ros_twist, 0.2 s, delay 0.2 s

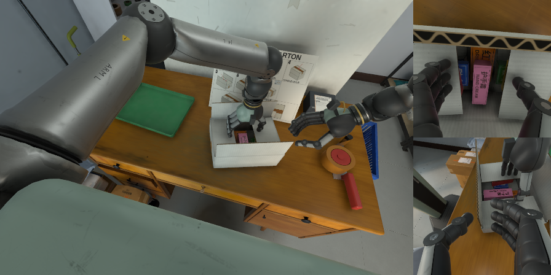R 506 -185 213, -24 73 -64, 95 31 0, 28, tips 0 -23 145, 23 22 146, 0 22 147, -23 22 146. L 563 -18 113, 0 0 -100, 30 -95 0, 100, tips 0 60 145, 23 -56 147, 0 -59 146, -23 -58 146. Base. Head 15 57. Camera 123 16 701, 52 14 -84, 26 -96 0

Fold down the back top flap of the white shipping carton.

right_twist: {linear: {x: -0.022, y: 0.061, z: -0.051}, angular: {x: -0.01, y: 0.02, z: -0.03}}
right_gripper: {position: 0.017}
right_thumb: {thumb_x: 0.000, thumb_y: 0.007, thumb_z: 0.000}
right_index: {index_x: 0.000, index_y: -0.010, index_z: 0.000}
right_middle: {middle_x: 0.000, middle_y: -0.008, middle_z: 0.000}
right_ring: {ring_x: 0.000, ring_y: -0.008, ring_z: 0.000}
left_twist: {linear: {x: -0.001, y: 0.002, z: 0.000}, angular: {x: 0.00, y: 0.00, z: 0.00}}
left_gripper: {position: 0.102}
left_thumb: {thumb_x: 0.000, thumb_y: 0.000, thumb_z: 0.000}
left_index: {index_x: 0.000, index_y: 0.000, index_z: 0.000}
left_middle: {middle_x: 0.000, middle_y: 0.000, middle_z: 0.000}
left_ring: {ring_x: 0.000, ring_y: 0.000, ring_z: 0.000}
cmd_vel: {linear: {x: 0.000, y: 0.000}, angular: {z: 0.00}}
head: {pan: 0.00, tilt: 0.00}
